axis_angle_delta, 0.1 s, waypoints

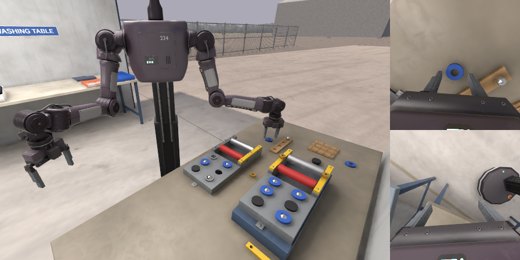R 490 -392 166, 0 0 -100, -93 38 0, 110. L 150 656 33, 0 -1 -100, 18 98 -1, 60. Base. Camera 1063 45 619, -87 12 -48, 14 99 0

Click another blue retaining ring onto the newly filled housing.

right position: 0.0 -0.1 0.0; rotation: 0.06 -0.27 -0.96 0.9
left position: -0.1 0.0 -0.9; rotation: 0.88 0.25 -0.39 0.4
base: 0.0 0.0 0.0
